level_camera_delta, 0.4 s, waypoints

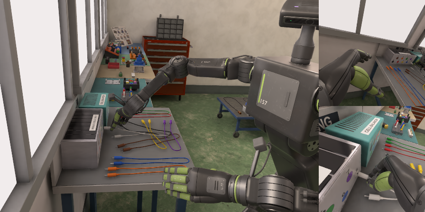R -193 566 1141, -45 89 -5, -12 0 99, 0, tips 15 37 124, 16 54 125, 6 43 73, -10 40 65, -22 39 58. L 98 412 571, -30 53 79, 95 23 21, 96, tips 15 12 123, 21 -106 124, 4 -106 125, -13 -107 122, -28 -104 102. Base. Camera 602, 2 36 93, 100 -6 0

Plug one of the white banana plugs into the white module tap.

R496498499500500500500t503525490i505474488m500500496r500500496l501501496 L500500500 B500500500
